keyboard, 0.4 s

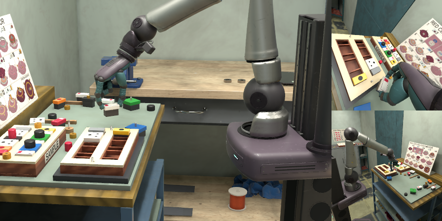R -157 421 1458, 1 100 0, -90 1 -43, 24, tips 15 19 124, 16 73 125, 7 45 63, -10 42 57, -22 42 51. Base. Camera 547, 0 29 96, 100 0 0

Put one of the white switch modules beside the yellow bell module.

> d17 f6 s45 e16 j1 x16
